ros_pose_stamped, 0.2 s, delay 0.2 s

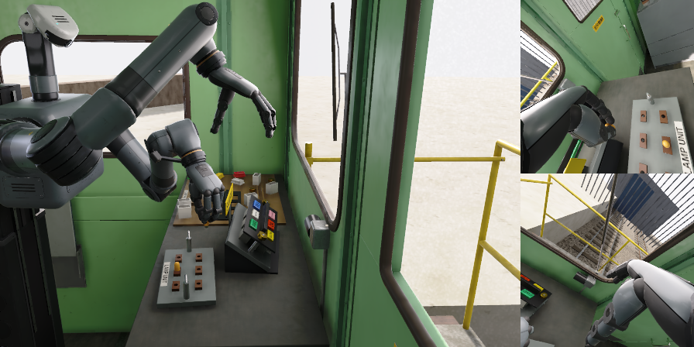R 562 -152 429, 0 0 -100, 100 0 0, 96, tips 17 -13 122, 29 106 123, 6 107 125, -18 107 121. L 455 -54 175, 0 2 -100, -74 67 1, 4, tips 17 -36 123, 24 -55 124, 6 -58 125, -14 -42 56. Base. Camera 655 -1095 639, -5 95 -31, 100 6 1
right_pose: {position: {x: 0.5617, y: -0.1519, z: 0.4289}, orientation: {x: 0.707, y: 0.707, z: -0.001, w: 0.000}}
right_gripper: {position: 0.0960}
right_thumb: {thumb_x: 0.0168, thumb_y: -0.0127, thumb_z: 0.1219}
right_index: {index_x: 0.0291, index_y: 0.1060, index_z: 0.1235}
right_middle: {middle_x: 0.0056, middle_y: 0.1070, middle_z: 0.1246}
right_ring: {ring_x: -0.0180, ring_y: 0.1068, ring_z: 0.1211}
left_pose: {position: {x: 0.4549, y: -0.0538, z: 0.1747}, orientation: {x: -0.406, y: 0.914, z: 0.009, w: 0.002}}
left_gripper: {position: 0.0036}
left_thumb: {thumb_x: 0.0170, thumb_y: -0.0363, thumb_z: 0.1234}
left_index: {index_x: 0.0242, index_y: -0.0551, index_z: 0.1238}
left_middle: {middle_x: 0.0056, middle_y: -0.0577, middle_z: 0.1248}
left_ring: {ring_x: -0.0135, ring_y: -0.0425, ring_z: 0.0563}
base: {forward: 0.0000, left: 0.0000, turn_left: 0.000}

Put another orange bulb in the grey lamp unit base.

right_pose: {position: {x: 0.5615, y: -0.1516, z: 0.4290}, orientation: {x: 0.707, y: 0.707, z: 0.000, w: 0.000}}
left_pose: {position: {x: 0.4475, y: -0.1199, z: 0.0946}, orientation: {x: -0.348, y: 0.937, z: 0.003, w: -0.002}}
left_gripper: {position: 0.0000}
left_thumb: {thumb_x: 0.0179, thumb_y: -0.0463, thumb_z: 0.1203}
left_index: {index_x: 0.0243, index_y: -0.0514, index_z: 0.1224}
left_middle: {middle_x: 0.0056, middle_y: -0.0497, middle_z: 0.1208}
left_ring: {ring_x: -0.0134, ring_y: -0.0421, ring_z: 0.0567}
